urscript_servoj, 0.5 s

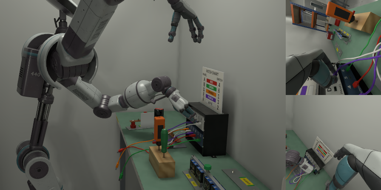R joints 20 122 22 123 108 -66 43, 500 -334 1457, 0 0 -100, 100 0 0, 119, tips 21 -14 152, 30 130 154, 6 130 155. L joints 58 11 -55 104 46 -61 -53, 641 -253 1048, 64 -25 -73, 30 95 -6, 0, tips 22 -43 153, 25 -72 155, 9 -56 78. Torso joints 543. Base. Camera -346 -1419 1470, 50 85 -19, 86 -50 2
servoj([0.3424, 2.1300, 0.3843, 2.1449, 1.8855, -1.1517, 0.7570]) # right
rq_move(0) # right
set_thumb([0.021, -0.014, 0.152]) # right
set_index([0.030, 0.130, 0.154]) # right
set_middle([0.006, 0.130, 0.155]) # right
servoj([1.0062, 0.1886, -0.9545, 1.8236, 0.8050, -1.0600, -0.9247]) # left
rq_move(254) # left
set_thumb([0.022, -0.043, 0.153]) # left
set_index([0.025, -0.072, 0.155]) # left
set_middle([0.009, -0.056, 0.078]) # left
set_torso([0.543])
set_base([0.000, 0.000, 0.0000])

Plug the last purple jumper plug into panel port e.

servoj([0.3377, 2.1303, 0.3842, 2.1416, 1.8851, -1.1494, 0.7548]) # right
servoj([1.0174, 0.1788, -0.9542, 1.7915, 0.8166, -1.0499, -0.9399]) # left
set_thumb([0.024, -0.061, 0.147]) # left
set_index([0.027, -0.054, 0.148]) # left
set_middle([0.009, -0.056, 0.079]) # left
